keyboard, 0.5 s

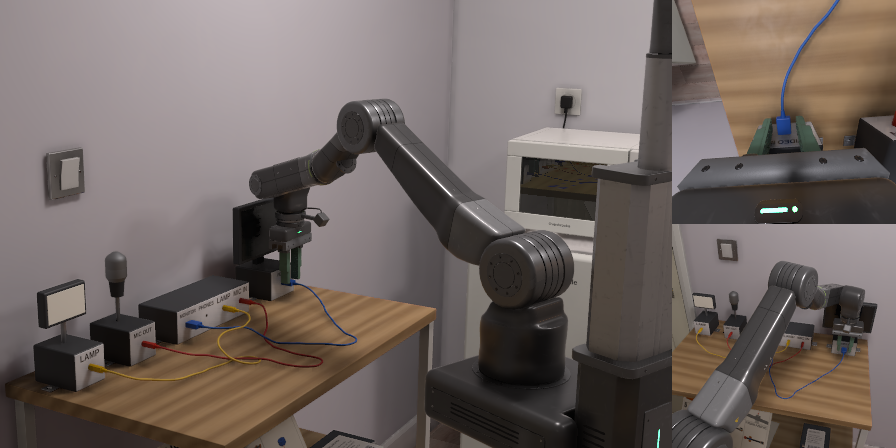R -97 615 2136, 0 100 0, -49 0 -87, 33. Base. Camera 667, 0 22 97, 100 -1 0

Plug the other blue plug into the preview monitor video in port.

> d19 r62 s63 i2 j4 z40
